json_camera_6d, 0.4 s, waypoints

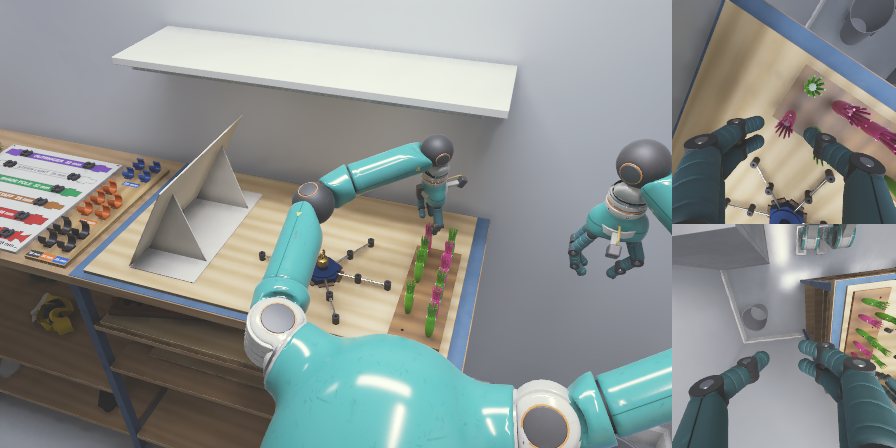R 460 76 966, 6 70 72, -92 -23 30, 31, tips 0 -25 145, 12 24 147, -12 23 147. L 240 -8 1393, 7 66 74, 20 72 -66, 43, tips 0 30 145, 12 -29 146, -12 -29 146. Base. Camera 975, 0 -80 -60
{"right": {"position": [0.460, 0.076, 0.966], "rotation": [-0.376, 0.679, -0.630, -0.925, -0.234, 0.300], "gripper": 0.031, "thumb": [0.000, -0.025, 0.145], "index": [0.012, 0.024, 0.147], "middle": [-0.012, 0.023, 0.147]}, "left": {"position": [0.240, -0.008, 1.393], "rotation": [0.977, -0.194, 0.088, 0.203, 0.721, -0.662], "gripper": 0.043, "thumb": [0.000, 0.030, 0.145], "index": [0.012, -0.029, 0.146], "middle": [-0.012, -0.029, 0.146]}, "base": [0.000, 0.000, 0.000]}

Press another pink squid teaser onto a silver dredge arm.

{"right": {"position": [0.460, 0.076, 0.966], "rotation": [-0.376, 0.679, -0.630, -0.925, -0.234, 0.300], "gripper": 0.031, "thumb": [0.000, -0.024, 0.146], "index": [0.012, 0.024, 0.147], "middle": [-0.012, 0.023, 0.147]}, "left": {"position": [0.240, 0.002, 1.400], "rotation": [0.978, -0.187, 0.096, 0.202, 0.707, -0.678], "gripper": 0.036, "thumb": [0.000, 0.026, 0.145], "index": [0.012, -0.026, 0.146], "middle": [-0.012, -0.025, 0.146]}, "base": [0.000, 0.000, 0.000]}
